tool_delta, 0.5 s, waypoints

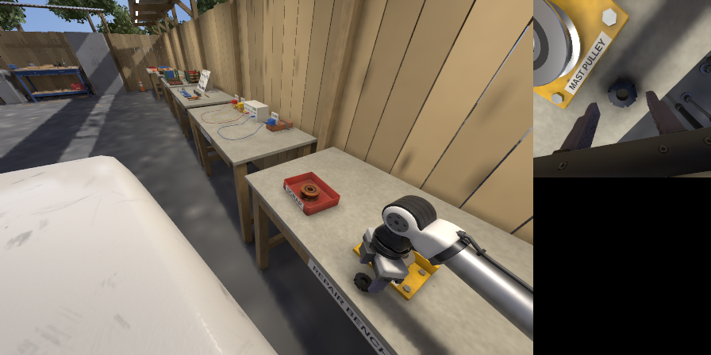R 271 481 230, 1 100 0, -13 0 -99, 64. Base. Camera 535, 0 59 81, 100 0 0

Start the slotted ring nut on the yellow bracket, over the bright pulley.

R499500538500500501500 B500500500
